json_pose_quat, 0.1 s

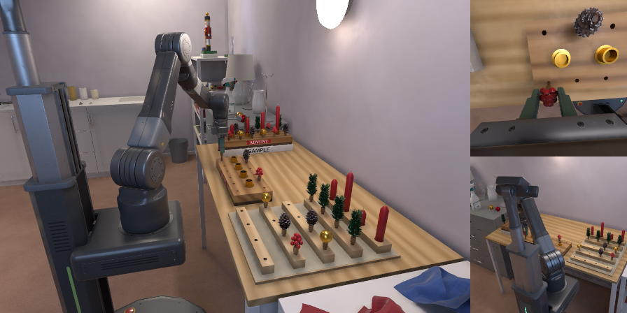R 386 471 106, 0 0 -100, 0 -100 0, 32. Base. Camera 163 -826 550, 20 92 -35, 97 -22 -1
{"arm": {"position": [0.386, 0.471, 0.106], "rotation": [0.001, -1.000, -0.002, 0.001], "gripper": 0.032}, "base": [0.000, 0.000, 0.000]}

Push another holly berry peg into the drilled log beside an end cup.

{"arm": {"position": [0.386, 0.472, 0.089], "gripper": 0.029}}
